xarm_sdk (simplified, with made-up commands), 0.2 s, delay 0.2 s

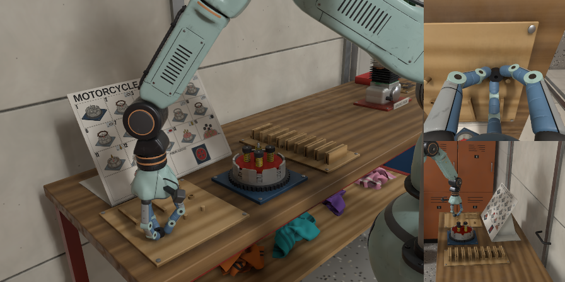R 406 339 864, 0 0 -100, 52 85 1, 18, tips 0 -15 146, 16 9 146, -15 9 146. Base. Camera -214 694 1334, 72 -59 -37, -65 -75 -6
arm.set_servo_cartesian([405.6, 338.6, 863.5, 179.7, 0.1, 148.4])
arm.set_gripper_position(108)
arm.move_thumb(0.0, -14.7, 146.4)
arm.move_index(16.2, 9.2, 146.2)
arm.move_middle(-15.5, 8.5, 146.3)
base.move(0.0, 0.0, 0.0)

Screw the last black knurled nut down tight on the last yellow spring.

arm.set_servo_cartesian([406.5, 331.2, 902.1, 180.1, 0.1, 149.4])
arm.set_gripper_position(18)
arm.move_thumb(0.0, -7.3, 143.4)
arm.move_index(6.5, 3.5, 141.3)
arm.move_middle(-5.6, 3.0, 141.5)
